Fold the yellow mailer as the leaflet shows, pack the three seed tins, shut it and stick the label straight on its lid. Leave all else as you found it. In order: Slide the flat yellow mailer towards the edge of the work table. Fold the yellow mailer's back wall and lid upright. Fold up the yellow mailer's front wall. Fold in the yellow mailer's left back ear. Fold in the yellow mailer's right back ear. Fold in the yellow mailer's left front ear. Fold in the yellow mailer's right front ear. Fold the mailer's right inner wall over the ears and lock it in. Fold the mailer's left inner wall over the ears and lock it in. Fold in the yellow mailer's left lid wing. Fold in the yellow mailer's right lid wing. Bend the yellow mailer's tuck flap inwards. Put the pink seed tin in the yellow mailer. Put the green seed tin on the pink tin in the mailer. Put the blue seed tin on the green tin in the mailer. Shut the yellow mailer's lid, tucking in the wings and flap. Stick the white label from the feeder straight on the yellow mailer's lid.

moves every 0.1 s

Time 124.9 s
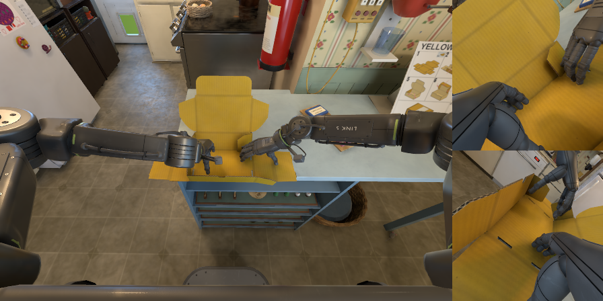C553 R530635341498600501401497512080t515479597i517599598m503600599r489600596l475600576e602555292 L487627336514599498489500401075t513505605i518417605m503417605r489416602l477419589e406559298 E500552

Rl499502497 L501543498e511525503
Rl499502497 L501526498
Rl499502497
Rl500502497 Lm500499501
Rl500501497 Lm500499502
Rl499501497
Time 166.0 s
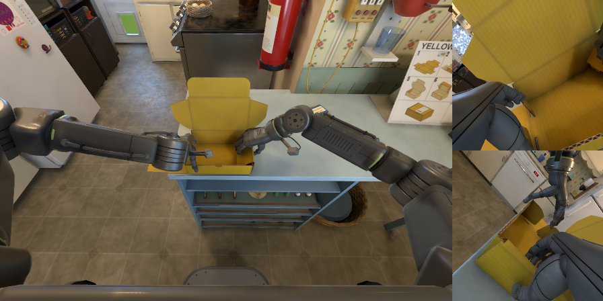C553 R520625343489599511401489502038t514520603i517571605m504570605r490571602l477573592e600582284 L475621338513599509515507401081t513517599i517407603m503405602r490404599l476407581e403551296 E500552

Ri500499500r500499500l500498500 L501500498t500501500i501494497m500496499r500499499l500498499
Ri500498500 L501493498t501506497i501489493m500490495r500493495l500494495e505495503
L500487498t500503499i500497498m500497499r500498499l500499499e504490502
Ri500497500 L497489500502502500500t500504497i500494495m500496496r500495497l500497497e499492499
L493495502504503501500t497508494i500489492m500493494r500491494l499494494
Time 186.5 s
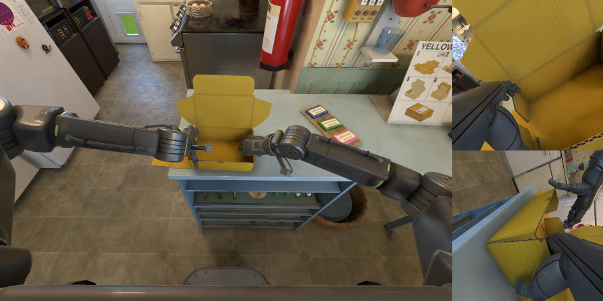C553 R522630347505587550400500509017t512524604i518554605m504554605r489552602l477551592e604585279 L476622344513599508508507401081t512527592i517395593m503390591r490392590l476399575e404551297 E500552

L499506499t500494505i500503503m500511508r500505504l501505505
L499504501497500500500t500493506i500503503m500512509r500504504l500503503
R500500499 L499503503t500492505i500504503m500514509r500505503l500505504
R500496499 L499503504t500494504i500506504m500512508r500505504
R501494502502500498500i500499500 Lt500496502i500506504m500506504r500506504
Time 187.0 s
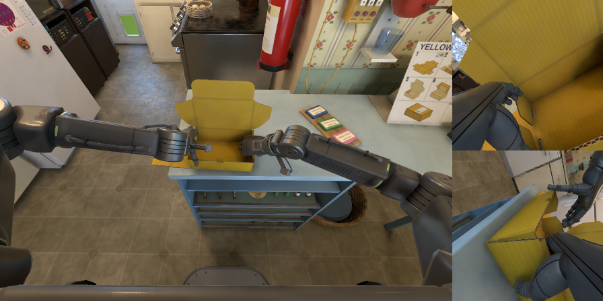C553 R522630347505587550400500509017t512524604i518555605m504554605r489552602l477551592e604585280 L476621345513599510509508401081t512519599i517401598m504399598r490400596l477407582e403551298 E500552

R502494508506500493500 Lt500505497m500506503
R502496513510500490500t501500500i500499500 Lt501493503i500503501m500502501r500505502l500501501
R503499516514500491500t501500500i500499500 Lt500488504i500502500m500503501r500501500l500499500
R503501514513500494500t500499500i500501500m500501500r500501500l500501500 L500504499499500500500i500502500
Rt499499500i500502500m500502500r500502500l500502500 L500501498501500500500t500486504r500501501l500502501
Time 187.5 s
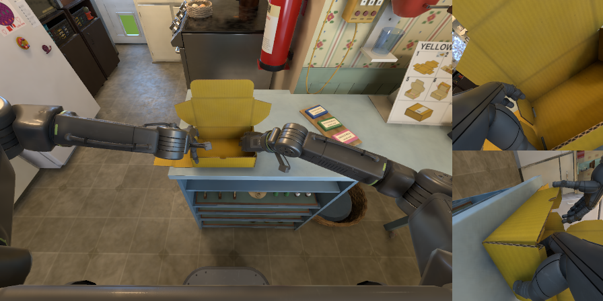C553 R524628352512579560401508509019t513523604i518555606m504554605r489552602l477551592e603585281 L476621345513599509509508401081t513510603i517406601m504399598r490405599l477407582e403551297 E500552

R501501503505499498500 L500500498503500500500t500488503
Lt500489503i500502501m499505502
L500499497r500499499l499496497
Ri500499499 Lt500514496i501498500m500502502l499497498
Lt500522492m500501502l499497498
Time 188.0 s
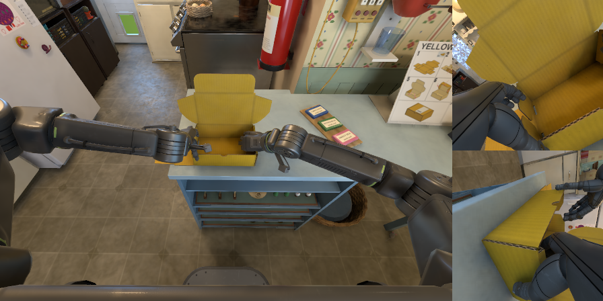C553 R524628353513576563401510509022t512521605i518558606m504556605r489554602l477553592e603585280 L476620345513598512509511401081t513500606i517408601m503404601r490405599l477410584e403551296 E500552

Ri500498499 Lt500517494l499497498
Lt500507497
Rt500501499
Lt500499500l500499499
R500500498i500497500 L500500498
hold
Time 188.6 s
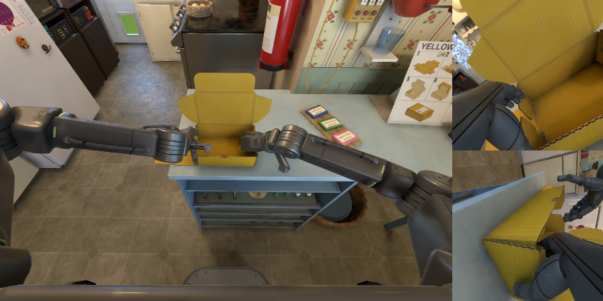C553 R524628353513576563401510509022t512521604i518557605m504556605r489554602l477553592e603585280 L476620345513598511509510401081t513516600i518405601m503404602r490405599l477408583e403551296 E500552

R501500498500501500500i499499500r500502500l500504500 L500499498l499498498
Rt501507499i499497499m500499500r500498500l500501500 Ll499497498
Rt501512497i500495498m500498499
Rm500497499
Rt500507499i500495499r500498500l500498500 Ll501500500
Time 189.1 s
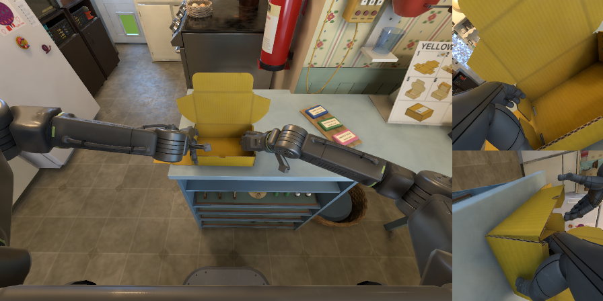C553 R524628353513576563401510510013t513529602i518555604m504554604r489552602l477554592e603585280 L476620345513598511509510401081t513516600i518405601m503404602r490405599l476406581e403551296 E500552

Rt500500501i500497500 Ll500501500
Rt500498501i500499500m500499500
Rm500500501r500498500l500499500
Rt499499500l500499500
Rt499499500l500499500 L500500498
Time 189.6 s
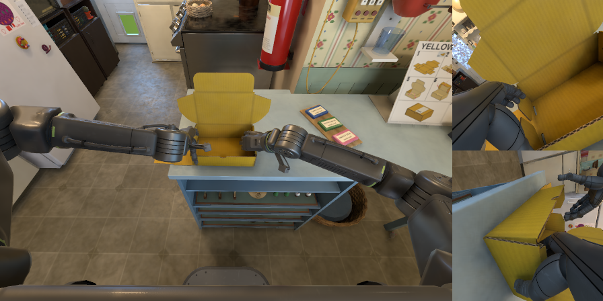C553 R524628353513576563401510510016t513525604i518555605m504554605r489550602l477552592e603585280 L476620345513598511509510401081t513516600i518405601m503404602r490405599l477409584e403551296 E500552

Ri500500501 L500500497
hold
L500500497
Rt499500500
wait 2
L502500499503499501500t500506497i500494497m500495497r500494497l500495496
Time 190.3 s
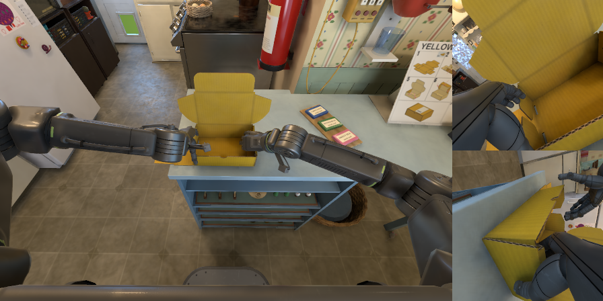C553 R524628353513576563401510510018t512524604i518556606m504554605r489550602l477551592e603585280 L475620345513598511509510401081t513516600i518405601m503404602r490405599l477409584e402551296 E500552

Rt501500500 L504500501506498502500t500504498i500497498m500497498r500496498
Rt500499500i500501500m500501500r500501500l500501500 L505502507507498502500t500508496i500492495m500493495r500492495l499492493
Rt500498500i500502500m500502500r500502500l500502500 L504505512506499501500t500504497i500498498m500498498r500498498l500497497
Rt500497500i500503500m500503500r500503500l500503500 L503505512503499500500t497503497i500496497m500496497r500497498l499497497
Ri500503500m500503500r500503500l500503500 L501504509500500500500t500498501i500502501m500502501r500502501l499499499
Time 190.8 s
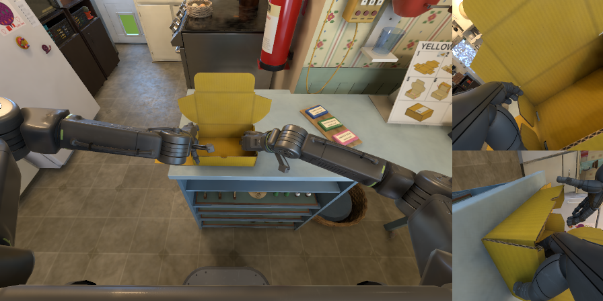C553 R524628353513576563401510510022t512522604i518558606m504555605r489551602l477553592e603585280 L476620348512598518510517402081t512524596i518399597m503398598r490398595l477405580e405553297 E500552

Rt500499500 L500502504498500500500t500493504i499504502m500501501l499498498
Ri500501500 L499501502497500500500t501499501i500502501
Ri500501500r500501500 Lt501493503i500503502m500502501r500502501
L500500500498500500500t501482506i500509504m500506502r500503502l500499499
Lt501474507i499513505m500508502l499500500
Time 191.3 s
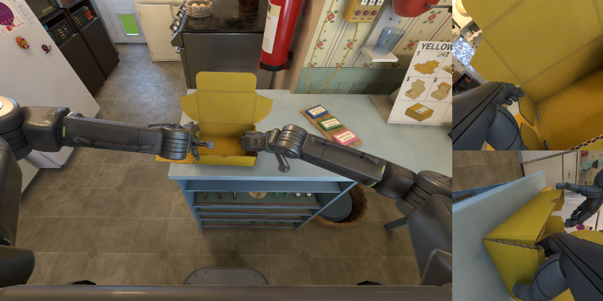C553 R524628353513576563401510510026t512520604i518561606m504557605r489554602l477555592e603585280 L476621350512598515510514402081t513515600i518404600m503401599r490401596l477405581e405552298 E500552

Ri500499500 Lt500507497i500497498m500499500r500499500l499497498
Lt500518493
Ri500498499 Lt500519493m500495499l500497497
Lt500506497
Li500499500
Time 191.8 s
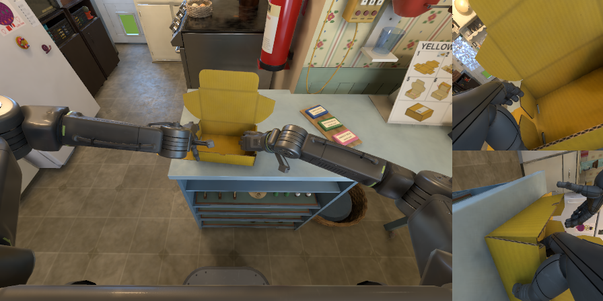C553 R524628353513576563401510510026t512520604i518561605m504557605r489554602l477555592e603585280 L476621350512598515510514401081t513521597i518401598m503400599r490400596l477405580e405552298 E500552

Ri500498500
R500502499501503501500t500501500
R499503499501506502500i500497500
R499506499501506502500t500502499
R499509499
R500511499
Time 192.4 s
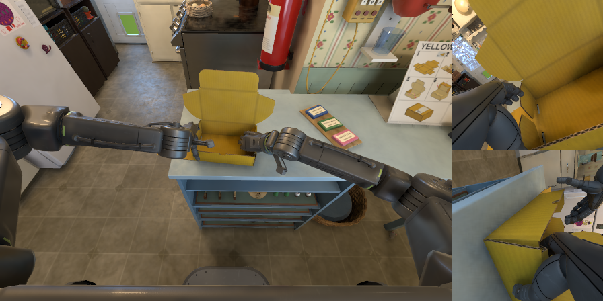C553 R524629353515576563401508515025t512520604i518559605m504557605r489554602l477555592e602588280 L476620350512598515510514401081t513521597i518401598m503400599r490400596l477405580e405552298 E500552

R500512498500501500500t501502500i501499500
R500510498
hold
Ri500500501
Ri499500500
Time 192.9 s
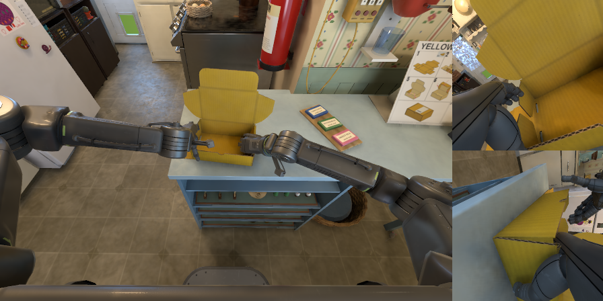C553 R524631353516576563401507515024t512521604i518559606m504557605r489554602l477555592e601589279 L476621350512598515510514401081t513521597i518401598m503400599r490400596l477405580e405552298 E500552

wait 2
R500502498
Rt501500500
R500502498501500501500
R501499499501502506500t500499500
R501496501502503513500
R502495501503503518500i501500500
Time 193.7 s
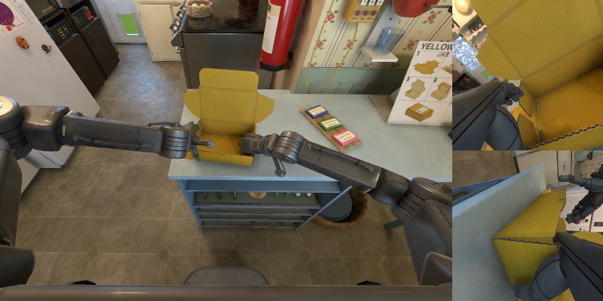C553 R524631354513577563401503517025t513521604i518560606m504558605r489554602l477555592e602589278 L476621350512598515510514401081t513521597i518401598m503400599r490400596l477404580e405552298 E500552

R503495501504502520500
R503499500504501516500
R502504499
R500509498t500502500i499500500
R500511498r500499500
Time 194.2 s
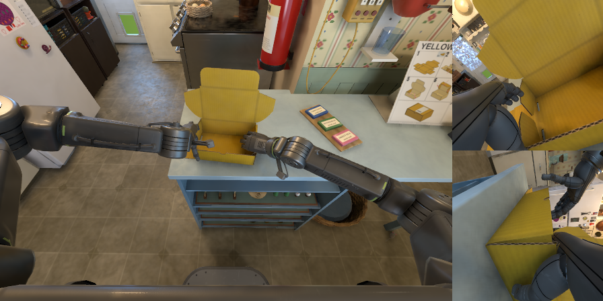C553 R524630355499575566403483518027t512519604i518560606m504558605r489555603l477555592e604592273 L476620350512598515510514401081t513521597i518401598m503400599r490400596l477404579e405552298 E500552

Rt500503500
hold
R500508498t501504500
hold
Rt502505500r500499499
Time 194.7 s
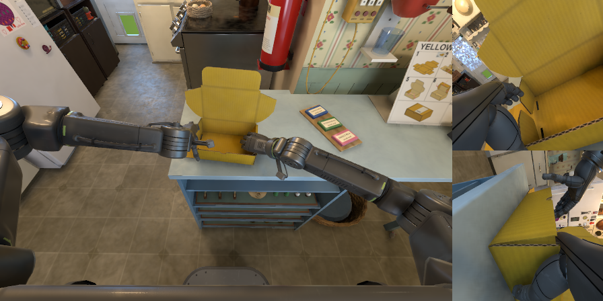C553 R524631355499576565403483519027t511519605i518560606m504558605r489554603l477555592e604592274 L476621350512598515510514401081t513521597i518401598m503400599r490400596l477404579e405552298 E500552

hold
Rt502505499r500498499
hold
Rt503506499 L500501500501501500500t500503498i500497498m500497498r500497498l499497497
Rr501498500 L501499504503506500500
Rt503506499 L502497508506511500500i500497498m500497498r500497498l499497497e500499500
L505500513505511500500t500506495i500493495m500493495r500493494l499495495
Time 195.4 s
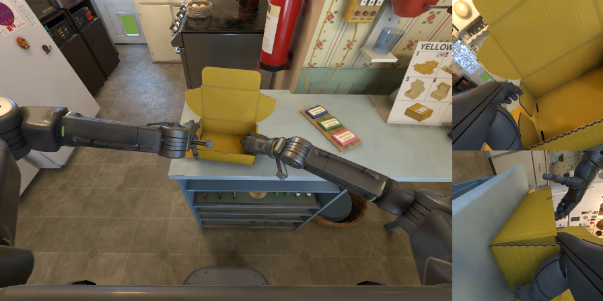C553 R524631355499576565403484519027t511519604i518560606m504558605r489554602l477555592e604592274 L476620351513598517506516401081t513524596i518398596m503397597r490397594l476403578e404552298 E500552

L507504514t500503498i500497498m500497498r500497498l499497497
Rt503507499 L507507511500504500500t500504497i500496497m500497497r500497497l499496496
Rt504507498 L504506507497502500500t500498501i500502501m500502501r500502501l500499499
L502503504496501500500t500497502i500503502r500506504l501504504
L501501503t500494504i500505503m500503502r500507505
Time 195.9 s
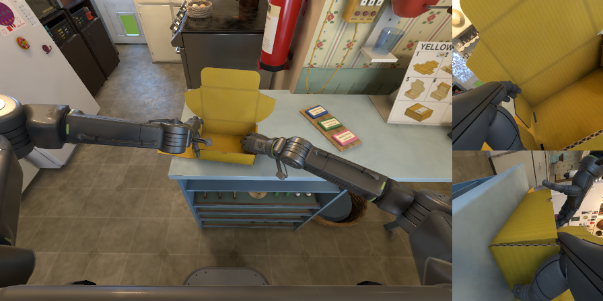C553 R524631355500576565403484519026t512519604i518560606m504558605r489554602l477555592e604592274 L478622356514598516499516401081t512527593i518395594m503394595r490395592l476399575e406552299 E500552

L500499503498500500500t500495503m500502501
Rt504508499r500499500 L500499503498500500500t500495503r500503502
L500499503i500502501l500501501
L500500502498500501500t500497502m500502501r500501501
Rr499498499 Lt500497501i500502501r500502501l500502501
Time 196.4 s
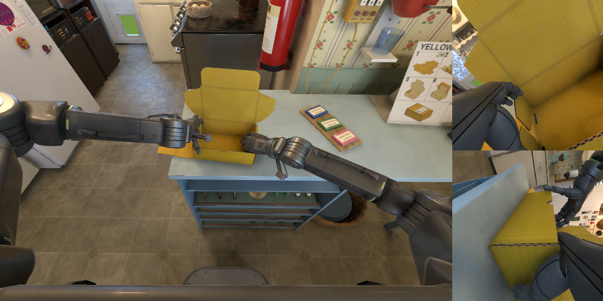C553 R524631355500576565403484519026t512520604i518560606m504558605r489554603l477555592e604592274 L478621357514598514499514401081t513521597i518400596m503397596r490401597l477404579e406551299 E500552

L501501500t500497502i500502502m500503502r500502502l500502502
Rt504508499 Li500502502r500502502
Lt500497502i500502502m500503502r500502501l500502501
Rt504509498 Lt500496501i500503501m500504502r500503501l500502502
Rr501498500 Lt501496501i500503501m500504502l500502501
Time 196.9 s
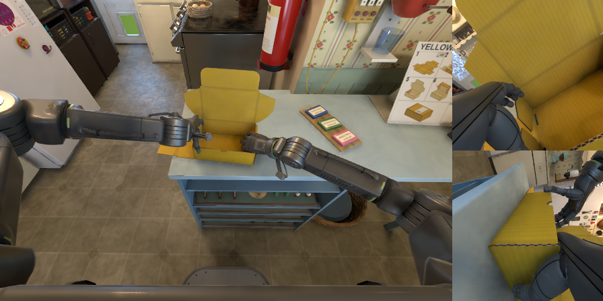C553 R524631355500576565403484519026t512520604i518560606m504558605r488554602l477555592e604592274 L478621357514598513499513401081t512518599i518403599m503398598r490404599l477407582e407551299 E500552

Lt501495502i500503501m500504502r500502501
Rt504509498 Lt501494502i500502501m500505502l500501501
Lt501493503i500503501m500505502
Lt501495502i500502501l500501501
Rt504510498 L500502500t500499501i500499500m500503502r500501501
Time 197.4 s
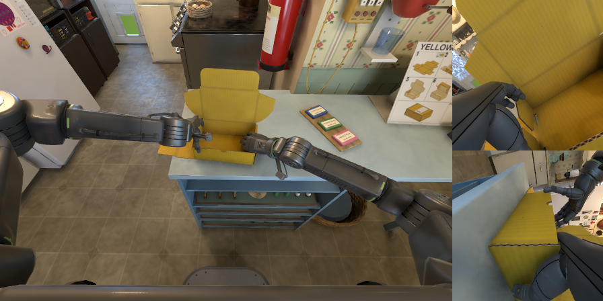C553 R524631355500576565403484519026t512520604i518560606m504558605r489554603l477555592e604592274 L478621357514598513499514401081t512516600i518407601m504400599r490406600l477408583e407551299 E500552

R500506498 L500503500t500501500i500497499
R500505498 L500504499
L500506498t501502499i500498499
R500504498 Lm500501501
Rr500498499 L500506497t501500500i500500501m500503502r499501501l499502501
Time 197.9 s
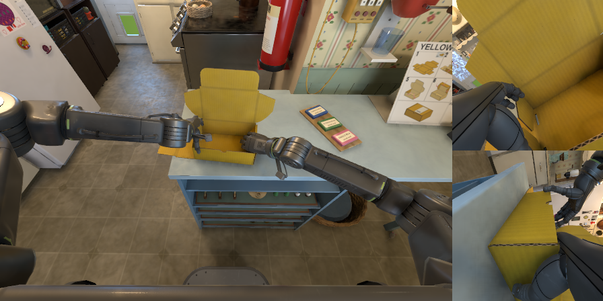C553 R524631355500576565403484519026t512520604i518560606m504558605r489554603l477555592e604592274 L478621357513598514499515401081t513519599i518404599m504399599r490407601l477409584e406551299 E500552

L500506496t500501499i500498499m500501500r499492495l499494495
Rt504511498 L500505495i500498499
Lr500494496
Lt500501500
hold
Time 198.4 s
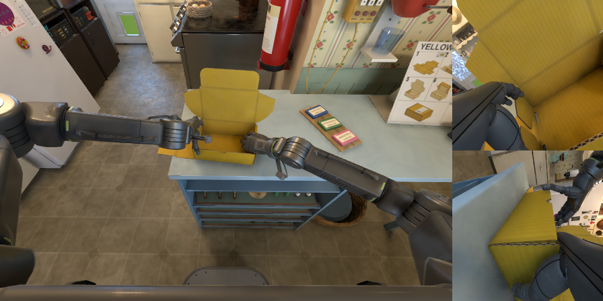C553 R524631355500576565403484519026t513520604i518560606m504558605r489554603l477555592e604592273 L478621356513598514499514401081t513520598i518402599m504397597r489400596l476403579e406551299 E500552

Lt500500501
Lt500499500
Rt503511497r501498499 Lt500499500
Lt500497501i500503502m499507504r500509505l500508506
Lt500495502i500504502
Lt500494502i500504502m499508504
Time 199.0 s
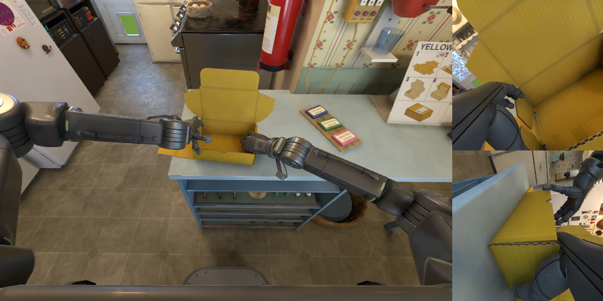C553 R524631355500576565403484519026t513520604i518560606m504558605r490554602l477555592e604592273 L478621356513598514499514401081t513518599i518405600m504397598r489407600l476410584e406551299 E500552

L501504498t500497502
Rr500497499 Lt500499501m499507503
Lt500501500i500499500
Rt502511497r499497499 Lt500501499
R500502498 Lt500503498i500496497m500504501r500491495l500492494
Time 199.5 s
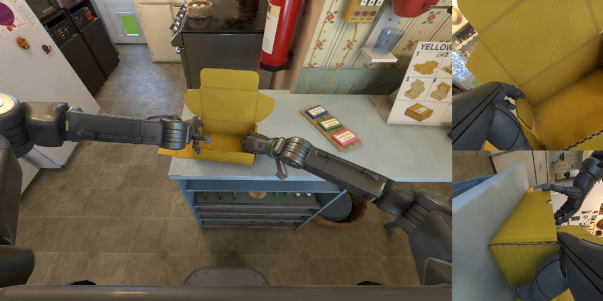C553 R524631355500576565403484519026t513520604i518560606m504558605r489554602l477555592e604592273 L478621356513598514499515401081t513517599i518405601m504397598r489408601l476410584e406551299 E500552

R500501498
R500499498 Li500497498
L500503498
Rt502511498
R499500497r501497500 Lt500499501
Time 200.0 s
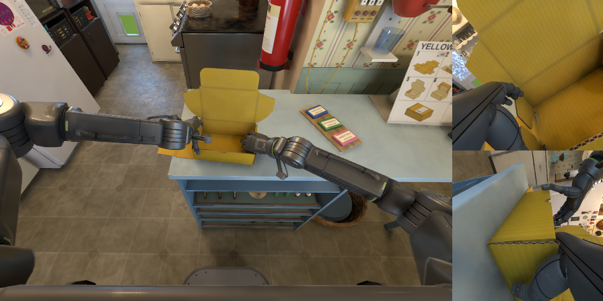C553 R524631355500576566403484519025t514521604i518560606m504558605r488554602l477555592e604592273 L478621356513598514499514401081t513519598i518401598m504397598r489400596l476403579e406551298 E500552

Rt501511498
Rt500511497 Lt500496502i500505503m499508504r500508505l500507506
Lt500494502i500506503r500510506l500509507
L501503497t500494502i500505503
Rt499511497 Lt500497501i500502501
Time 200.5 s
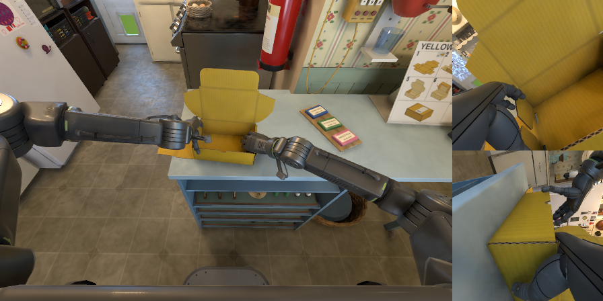C553 R524631355500575566403484518025t514521604i518560606m504558605r489554603l477555592e604592273 L478621356513598514499514401081t513515600i518407601m504397599r489409602l476411585e405551298 E500552

Lt500500501r500501500
Rr500498499 Lt500501500i500499500
Rt499510497 Lt500502499
Lt497503498i500495497m500503501r500491495l500491493
Rr500498499 L499502497498499500500t499503498
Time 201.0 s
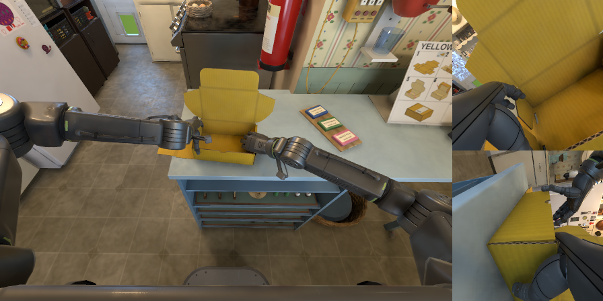C553 R524631355500575566403484518025t513521604i518560606m504558605r489554602l477555592e604592273 L478621356513598514499514401081t511518599i518404600m504397598r489405599l476407582e405551298 E500552

Rt499510497 L498500497497499500500t501501500i500501500m500504501r500498499l500498499
L498499496496499500500t502497502i500503502m499508504
Rt498510498 L498499495496499500500t501496503i500504503r500504503l500504503
L499500494495499500500t500501500i500504503r500504502l500504503
L499501494495499500500m499508504
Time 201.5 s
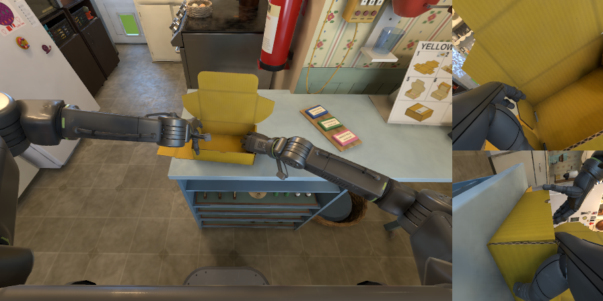C553 R524631355500576566403484518024t512522604i518560606m504558605r489554602l477555592e604592273 L477620355513599510500511401081t512517600i518407603m503401601r489407601l476409584e405550298 E500552

Rt499509498 Lt500502498m500507503
L499502497497500500500t500499500i500502501m500505502
Rt499508498r501497499 Lt500481506i500509503m500506501
Lt501465506i500517504m500510501
Lt502454502i499524504m500514502r500504501l500502502
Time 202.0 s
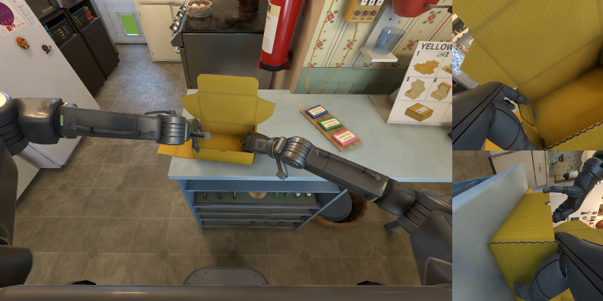C553 R524630355500576566403484518025t512521604i518560606m504558605r489554602l477555592e604592273 L477620354513599508500508400070t512497605i517421607m504408602r489408601l476410585e405549298 E500552

Rt499507498r500496499 L500503498t502466499i499516502m499511502l500503502
Lt500525496i500483496m499497502r500499500l500499499
Rt500510497 Lt500541495
Rt500510497r500499500 Lt500543490
Rr500499500 Lt500512496
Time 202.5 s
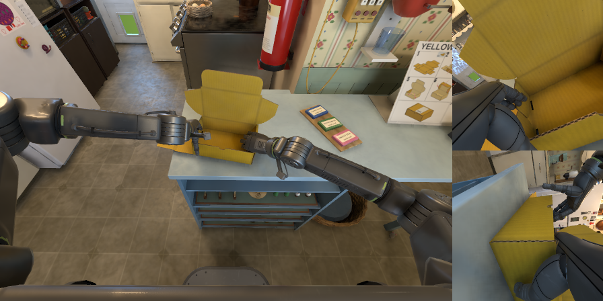C553 R524630355500576565403484518024t511522603i518560606m504558605r489553602l477555592e605592273 L477621354513599507500507400081t513520599i517409604m503409605r489408601l477413586e405549298 E500552

Lt500497501
R500503498t501507499r500499500 L500502498
R500504498r500499500 L500503498
R500506498t501506499r500500499 L500504498t500498501
R500507497t501506499 L500504498
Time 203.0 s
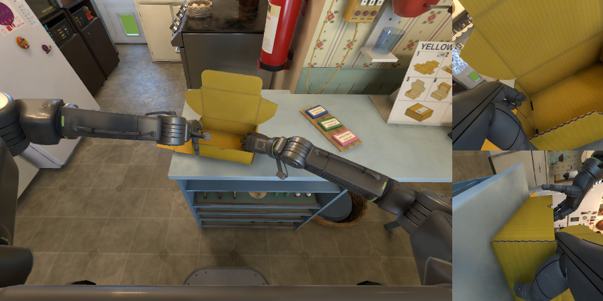C553 R524631355499576565403483518024t512522604i518560606m504558605r489554602l477555592e605592273 L477621354514599507501507400081t513513602i517409603m503409605r489408601l477413586e405550298 E500552

R500508497r500499500
R500509497t501505499r500499500 L501503499
Lm500500499
Rt502505499r500499500 L501502499
Lm501500499
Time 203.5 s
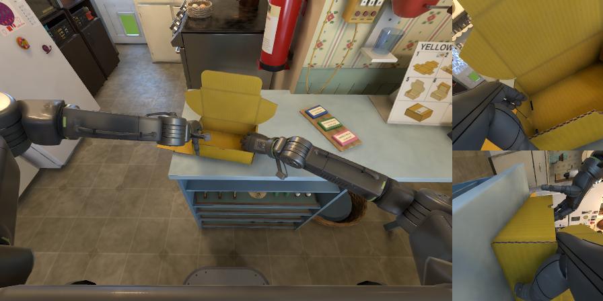C553 R524631355500576564403484519024t511522604i518560606m504558605r489554602l477555592e604592274 L477622354514599507501507400081t513513602i517409603m503409604r489408601l477412586e406550298 E500552

Rt503504500
Lm500499500r501500500
Rt504504500
Rt504504499
hold
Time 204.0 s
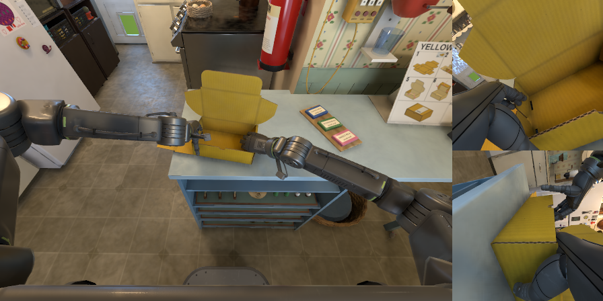C553 R524631355500577564403484519024t512521604i518560606m504558605r489554602l477555592e604592274 L477622354514599507500507400081t513513602i517409603m504409604r490408601l477412586e406550298 E500552

Rt503503500i500497500r501498500l500504500 Lm499499500
R501507498502500498500t502501500i500498499r501499500l500503500
R502507498501500496500t501506499i500496499m500498499r501498499l500498500
R503507498t501512497i500494498m500497499r500497499
R503507498502499497500t501515496i500493498m500496499
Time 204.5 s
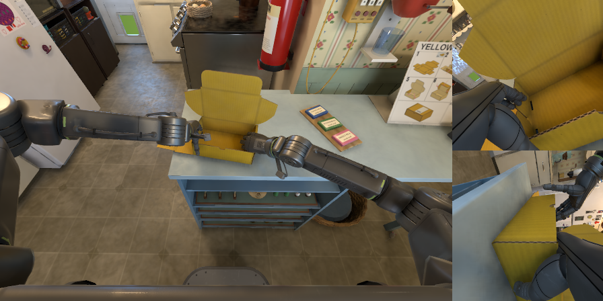C553 R524631355502577563403487519019t512523604i518555604m504555604r489553602l477555592e604591274 L477622354514599507500507400081t513513602i517409603m504409604r490408601l477412586e406550298 E500552

R502507498502499497500t503524491i500488496m500495498r500497499
R503507498502499496500t504530487i499487496m500494498r501496499
R502506498502499496500t504527488i499491497r500498499
Rt504528487i500491497m500496499r500498500l500498500 Lm499498501
R502506498502498497500t504528487i500490497m500496499
